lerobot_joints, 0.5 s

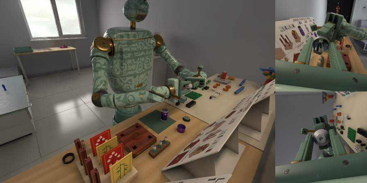R joints 44 27 -38 94 -82 53 1, 529 -4 254, 18 98 -4, 19 -7 -98, 35. L joints 41 29 -39 93 -65 50 -102, 524 21 253, 18 -98 10, -96 -20 -18, 34. Torso joints 317. Base. Camera 824 -609 533, -67 59 -45, 66 76 1
{"right_j1.pos": 44.1, "right_j2.pos": 26.7, "right_j3.pos": -38.4, "right_j4.pos": 94.4, "right_j5.pos": -81.9, "right_j6.pos": 53.0, "right_j7.pos": 1.2, "right_grip.pos": 32, "left_j1.pos": 41.1, "left_j2.pos": 29.0, "left_j3.pos": -39.0, "left_j4.pos": 93.0, "left_j5.pos": -65.4, "left_j6.pos": 50.4, "left_j7.pos": -102.2, "left_grip.pos": 31, "t1.pos": 317.2, "forward.pos": 0.0, "left.pos": 0.0, "turn_left.pos": 0.0}

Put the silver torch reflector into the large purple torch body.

{"right_j1.pos": 46.1, "right_j2.pos": 31.1, "right_j3.pos": -37.2, "right_j4.pos": 94.0, "right_j5.pos": -79.6, "right_j6.pos": 58.5, "right_j7.pos": -0.1, "right_grip.pos": 47, "left_j1.pos": 41.4, "left_j2.pos": 33.1, "left_j3.pos": -39.0, "left_j4.pos": 94.2, "left_j5.pos": -65.2, "left_j6.pos": 53.4, "left_j7.pos": -101.0, "left_grip.pos": 0, "t1.pos": 317.3, "forward.pos": 0.0, "left.pos": 0.0, "turn_left.pos": 0.0}
